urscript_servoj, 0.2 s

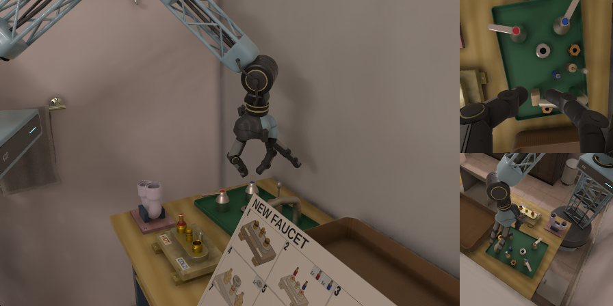R joints -9 46 -16 91 29 50 -36, 786 25 984, -3 18 -98, 97 23 1, 24, tips 0 -24 175, 30 122 159, 0 23 178, -30 124 157. Torso joints 592. Camera 598 -1047 1453, 11 93 -36, 99 -12 -1
servoj([-0.1604, 0.8005, -0.2843, 1.5875, 0.5037, 0.8793, -0.6229])
rq_move(215)
set_thumb([0.000, -0.024, 0.175])
set_index([0.030, 0.122, 0.159])
set_middle([0.000, 0.023, 0.178])
set_ring([-0.030, 0.124, 0.157])
set_torso([0.592])

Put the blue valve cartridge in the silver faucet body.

servoj([-0.2569, 0.9164, -0.3545, 1.4639, 0.4704, 0.8595, -0.4960])
rq_move(214)
set_thumb([0.000, -0.025, 0.175])
set_index([0.030, 0.125, 0.157])
